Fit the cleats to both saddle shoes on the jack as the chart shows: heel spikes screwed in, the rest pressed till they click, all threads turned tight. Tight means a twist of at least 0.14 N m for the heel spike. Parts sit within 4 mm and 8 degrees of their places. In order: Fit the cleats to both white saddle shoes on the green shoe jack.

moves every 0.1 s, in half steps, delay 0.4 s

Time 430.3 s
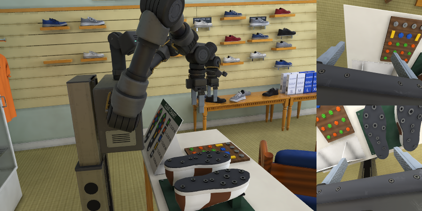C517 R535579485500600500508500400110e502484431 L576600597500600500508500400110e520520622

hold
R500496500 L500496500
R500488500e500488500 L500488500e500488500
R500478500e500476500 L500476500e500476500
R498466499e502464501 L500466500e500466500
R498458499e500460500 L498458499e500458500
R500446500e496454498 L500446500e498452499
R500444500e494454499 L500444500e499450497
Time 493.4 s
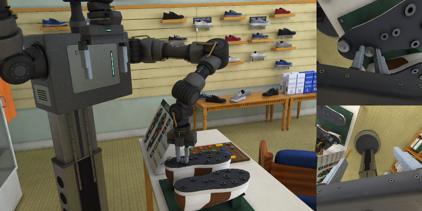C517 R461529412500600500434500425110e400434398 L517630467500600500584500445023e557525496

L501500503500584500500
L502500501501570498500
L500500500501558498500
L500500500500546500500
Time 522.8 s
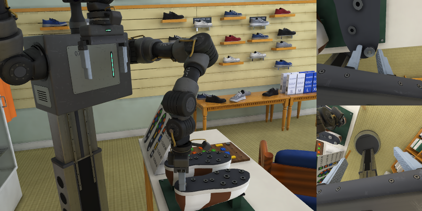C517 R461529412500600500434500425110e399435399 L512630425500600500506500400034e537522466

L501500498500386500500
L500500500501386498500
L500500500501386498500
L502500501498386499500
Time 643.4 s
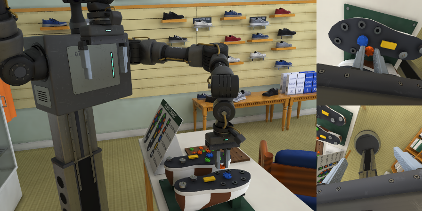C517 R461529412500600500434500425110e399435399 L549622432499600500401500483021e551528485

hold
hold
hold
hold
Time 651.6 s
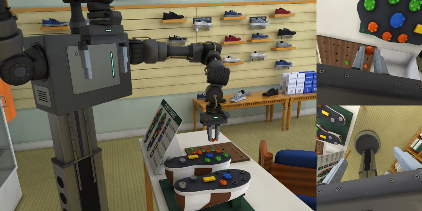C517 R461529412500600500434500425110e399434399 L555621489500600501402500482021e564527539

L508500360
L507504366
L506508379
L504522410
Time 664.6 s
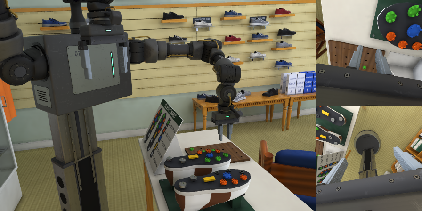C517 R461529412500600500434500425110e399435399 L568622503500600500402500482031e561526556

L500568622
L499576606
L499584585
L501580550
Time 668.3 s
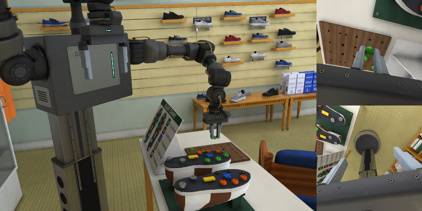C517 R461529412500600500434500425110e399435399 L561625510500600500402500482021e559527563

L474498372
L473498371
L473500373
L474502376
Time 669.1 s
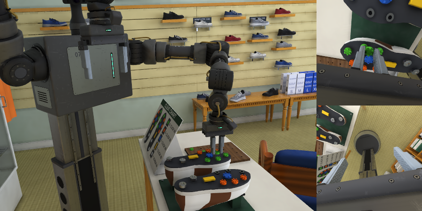C517 R461529412500600500434500425110e399435399 L550621458499600500402500483021e562528512

L499520493498502499500
hold
L501504503
hold
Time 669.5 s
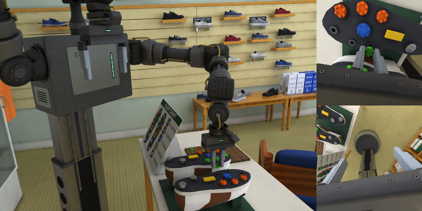C517 R461530411500600500434500425110e399435399 L547626444500600500402500482021e557531498

hold
hold
L499502502
L499504502
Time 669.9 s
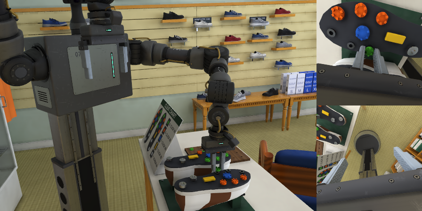C517 R461529412500600500434500425110e399435399 L547628444500600500401500483021e557532498

L497508501
L498510499
L501512498
L500514500
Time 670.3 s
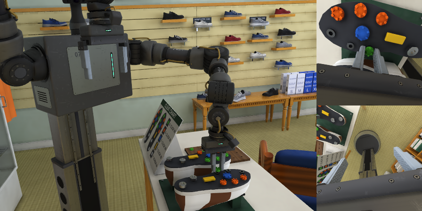C517 R461529412500600500434500425110e399435399 L547628444500600500401500483021e557533498

L500514500
L500518500
L500520500
hold
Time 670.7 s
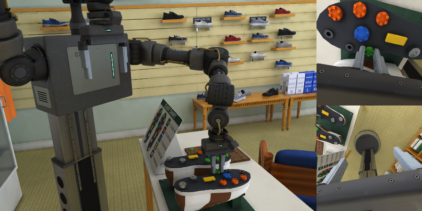C517 R461529412500600500434500425110e399435399 L547630444500600500401500483021e557534498

hold
L500510500
L500502500502500501510
hold
L500500500500500500500
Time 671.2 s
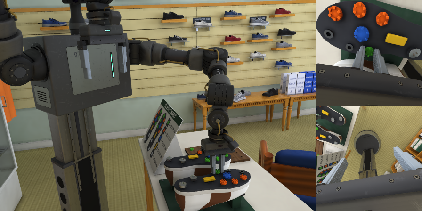C517 R461529412500600500434500425110e399435399 L547630444500600500401500483021e556534497

hold
L499496502
L499486502
L501472507
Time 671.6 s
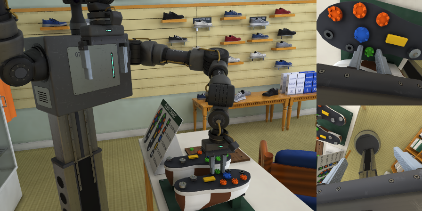C517 R462529412500600500434500425110e399435399 L547630444500600500401500483031e556534497

L503458529
L503456558
L507468591e528472589
L509484613500498500500e526482602
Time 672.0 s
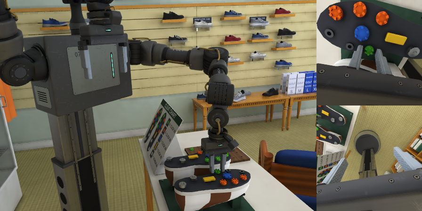C517 R461529412500600500434500425110e399435399 L547627445500600500401500483031e557532498

L508496624e521490615
L508500624
L508500624
L508502624
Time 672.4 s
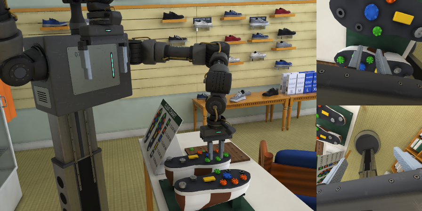C517 R461529412500600500434500425110e399435399 L549621464501600500402501483031e562527514

L508508624
L508514624
L509526622500498500500e472504619
L508538619
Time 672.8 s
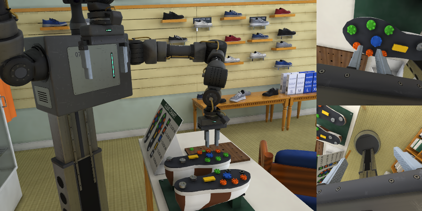C517 R461529412500600500434500425110e399435399 L550621486501600500402500482031e564527540

L507546612
L508552610
L507556607
L508560606
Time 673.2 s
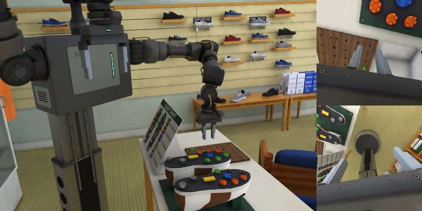C517 R461529412500600500434500425110e399435399 L552626511500600500402500482031e559528564

L506572596500498500500
L506582580
L504580549
L501568521e508526480
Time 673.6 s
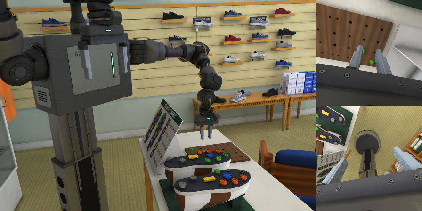C517 R461529412500600500434500425110e399435399 L554637534500600500402500482031e550531582

L500546504
L501522498
L498508499
hold
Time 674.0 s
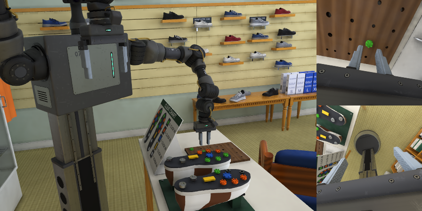C517 R461529412500600500434500425110e399435399 L555653545500600500402500481031e548536584

hold
hold
hold
L501512498
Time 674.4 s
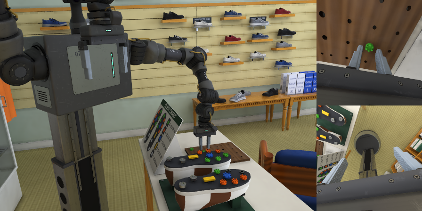C517 R461529412500600500434500425110e399435399 L555657545500600500402500481031e549537582

L500524500
L500528500
L500520500500500500469
L500510500
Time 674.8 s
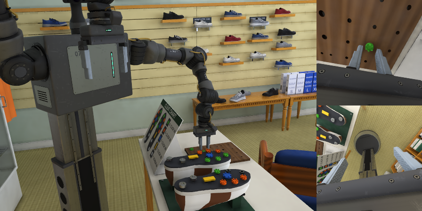C517 R461529412500600500434500425110e399435399 L555657545500600500402500481031e549538582

hold
hold
L500498500
L500486500
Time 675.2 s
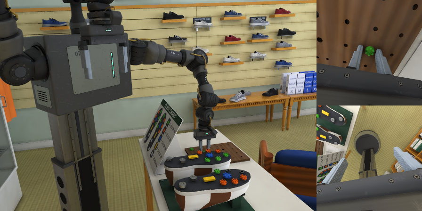C517 R461529412500600500434500425110e399435399 L555662545500600500402500481022e550540580

L499468497
L498444490
L501424476
L502412445
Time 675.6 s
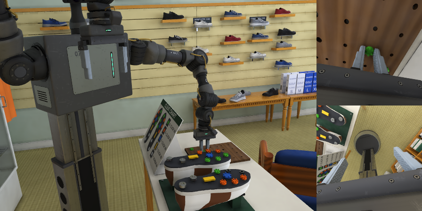C517 R461529412500600500434500425110e399435399 L555661545500600500402500481021e549540580

L502408413502502501500e527470466
L505410390
L508418380
L507424375
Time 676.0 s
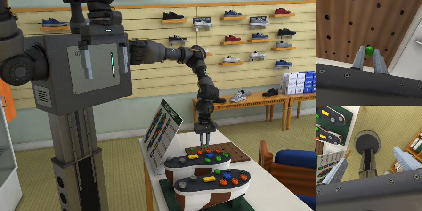C517 R461529412500600500434500425110e399435399 L555647540501600499402501481021e548534584

L505432374
L505446369500502500500
L506462363
L506480359e525490362
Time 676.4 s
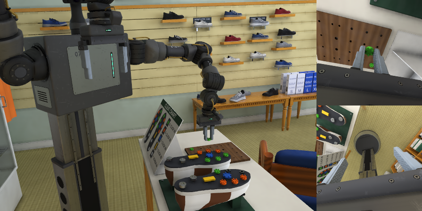C517 R461529412500600500434500425110e399435399 L556629517500600500402500481021e557529569

L504492358e514494361
L505498356e502502361
L506500359e492506363
L506502368e483502372
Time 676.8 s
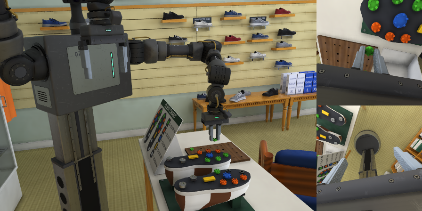C517 R461529412500600500434500425110e399435399 L557621489500600500402500482021e564526543

L504508380
L502520409498502499500
L502534440
L503530472
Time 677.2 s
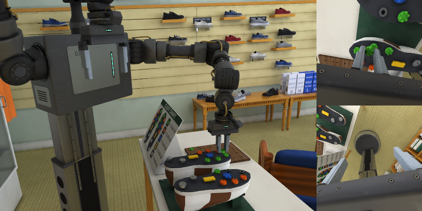C517 R461530412500600500434500425110e399435399 L558621461500600501402500482021e562527515

L502520492
L502510501
hold
hold
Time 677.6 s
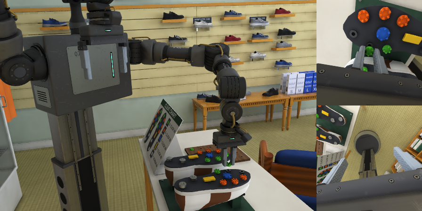C517 R461529412500600500434500425110e399435399 L558626446500600500401500483021e558531501

hold
L499502502
L498504504
L498508504
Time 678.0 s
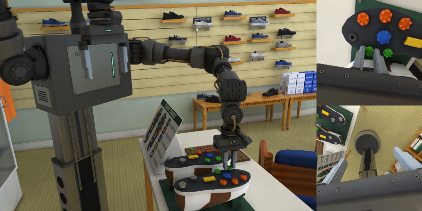C517 R461529412500600500434500425110e399435399 L559628447500600500401500483021e558532501

L499510502
L500512500
L500514500
L500516500
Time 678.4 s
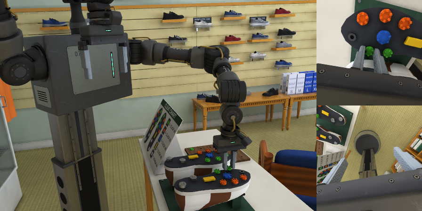C517 R461529412500600500434500425110e399435399 L558629447500600500401500483021e558532501

L500520500
hold
hold
hold
